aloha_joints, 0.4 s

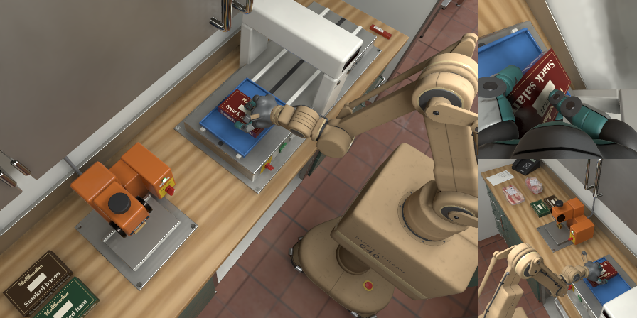R joints 80 36 157 -17 29 79, 110 -632 191, 1 -89 -46, -86 -24 45, 68, tips 0 -65 120, -2 -1 111, -57 33 120. Torso joints 168. Camera 653 -258 1125, -36 -26 -89, -64 77 3
[1.395, 0.623, 2.735, -0.302, 0.502, 1.386, 0.51, 0.000, -0.065, 0.120, -0.002, -0.001, 0.111, -0.057, 0.033, 0.120, 0.168]

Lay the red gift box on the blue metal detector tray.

[1.451, 0.733, 2.799, -0.201, 0.488, 1.271, 0.40, 0.000, -0.054, 0.120, -0.001, 0.000, 0.112, -0.039, 0.025, 0.120, 0.168]
